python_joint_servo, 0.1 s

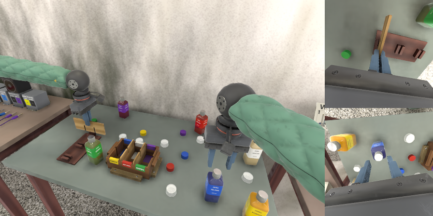R joints 12 106 0 125 110 -90 25, 520 -518 165, 0 0 -100, -15 99 0, 43. L joints 113 37 -106 116 -75 80 -15, 658 63 93, 0 0 -100, -100 1 0, 3. Torso joints 459. Camera 135 -451 556, 83 24 -50, 29 -96 2
right.servo_j([0.201, 1.856, -0.004, 2.184, 1.911, -1.569, 0.431])
right.gripper.move(0.043)
left.servo_j([1.973, 0.638, -1.849, 2.028, -1.301, 1.401, -0.256])
left.gripper.move(0.003)
torso.move(0.459)

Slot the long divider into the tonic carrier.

right.servo_j([0.200, 1.856, -0.002, 2.182, 1.912, -1.569, 0.429])
left.servo_j([1.997, 0.594, -1.821, 2.012, -1.260, 1.420, -0.228])
left.gripper.move(0.000)
